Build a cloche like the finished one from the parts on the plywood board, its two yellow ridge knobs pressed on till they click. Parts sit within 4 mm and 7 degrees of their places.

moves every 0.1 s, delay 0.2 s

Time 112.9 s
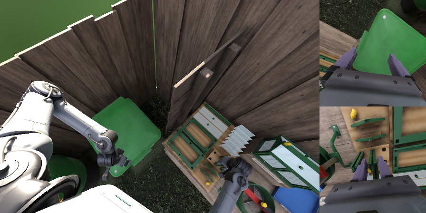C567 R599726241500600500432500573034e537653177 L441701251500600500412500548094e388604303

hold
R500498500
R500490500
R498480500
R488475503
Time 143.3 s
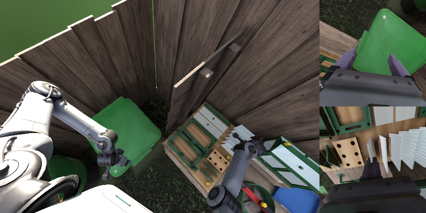C567 R624725264500600500573499568003e557645209 L441701251500600500412500548094e388604303

R465463486
R465464486
R461468488
R456473492
R452483498
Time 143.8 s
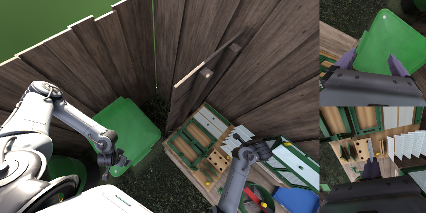C567 R611702259501600501573499568003e555651190 L441701251500600500412500548094e388604303

R450493504
R448499508
R448500509
R449501509
R449502510
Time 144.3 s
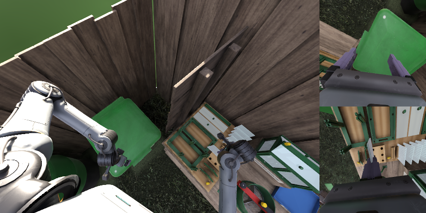C567 R582692258501600500573499568003e557651177 L441701251500600500412500548094e388604303

R449501510
R449501510
R449501510
R448501510
R449502509
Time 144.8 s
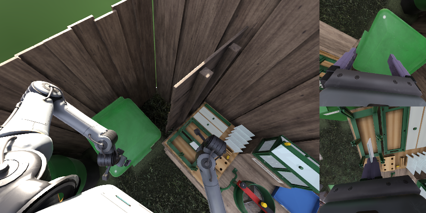C567 R554692263501600500573499568003e557651179 L441701251500600500412500548094e388604303

R452503507
R463505504
R475505502
R488503501
hold
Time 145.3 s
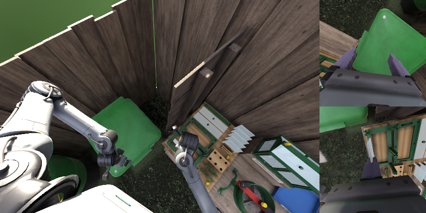C567 R528694268501600500573499568003e553651187 L441701251500600500412500548094e388604303

hold
hold
R500504500
R500508500
R500511499
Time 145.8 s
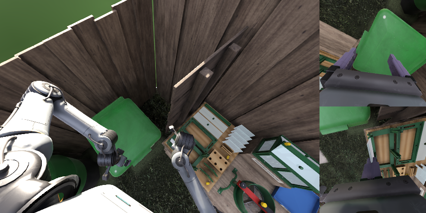C567 R525695268500600500573500568003e552652187 L441701251500600500412500548094e388604303

R501512499
R500513500
R500514500
R500520500
R500528500
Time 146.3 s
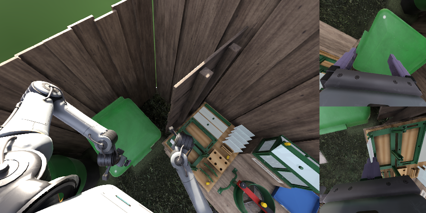C567 R525701268500600500573500568003e548652185 L441701251500600500412500548094e388604303

R500532500
R500533500
R500532500
R500528500
R500521500
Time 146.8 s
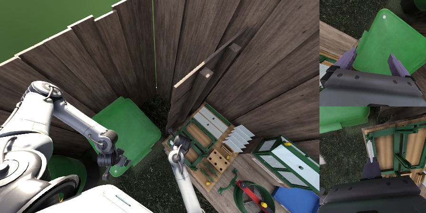C567 R525716268500600500573500568003e536653183 L441701251500600500412500548094e388604303

R500514500
R500506500500500500500
hold
hold
hold
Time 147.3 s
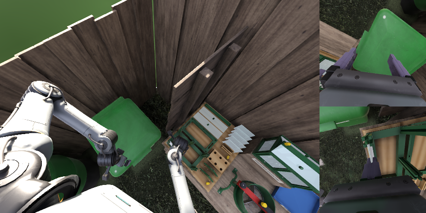C567 R525726268500600500573500568003e528653183 L441701251500600500412500548094e388604303

R500501500500500500517
hold
hold
hold
R500500500
hold
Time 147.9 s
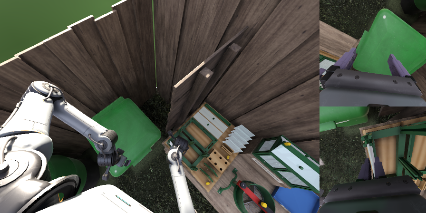C567 R525726268500600500573500568020e528653183 L441701251500600500412500548094e388604303

R500494500
R500484500
R505475500
R513469501
R526474501
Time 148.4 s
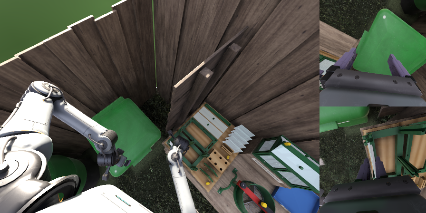C567 R525721268500600500573500568020e530653183 L441701251500600500412500548094e388604303

R540487502
R548498501
R550501501
R550500501
R550500502
